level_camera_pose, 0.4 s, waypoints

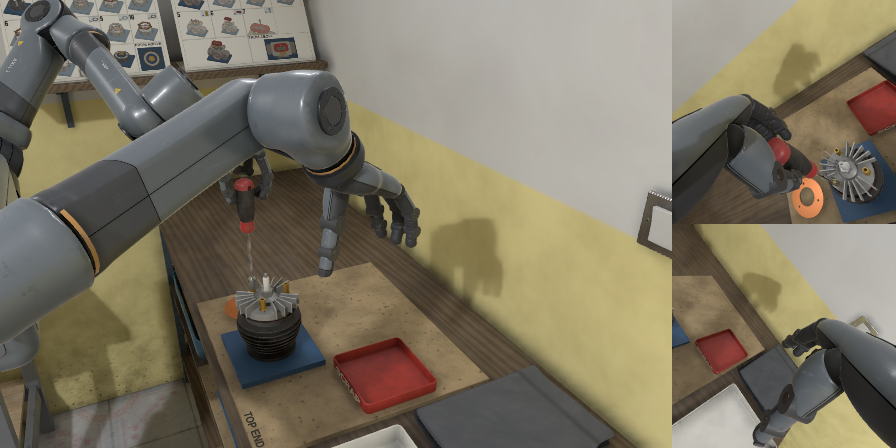R 24 320 603, 0 100 1, 68 0 74, 96, tips 17 -13 122, 29 106 123, 6 107 125, -18 107 121. L -170 384 939, -1 100 0, -84 0 -54, 39, tips 17 -19 123, 26 -76 125, 6 -74 124, -13 -41 61. Base. Camera 738, -1 43 90, 100 2 0
R506580401500600501568500574096t500500500i500500500m500500500r500500500 L457596485499600500416500446039t500500500i500500500m500500500r500500500 B500500500

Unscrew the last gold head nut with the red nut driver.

L457596485499600500404499527040t500501500i500501500m500499500r500501505
